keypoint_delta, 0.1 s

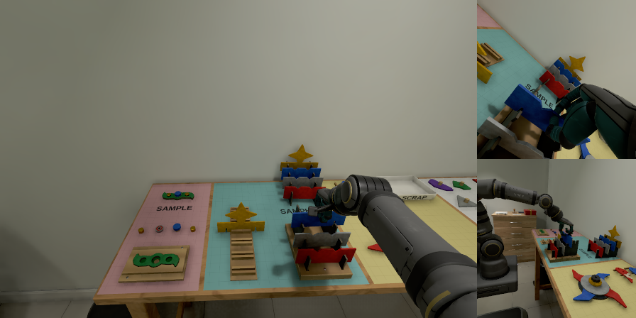R 216 414 417, -1 99 10, 8 -10 99, 0, tips 14 32 90, 16 45 92, 5 37 53. Base. Camera 528, 0 50 87, 100 0 0

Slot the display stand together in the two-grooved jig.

R499517501501500498501500498t503516490i503485490m500500500 B500500500
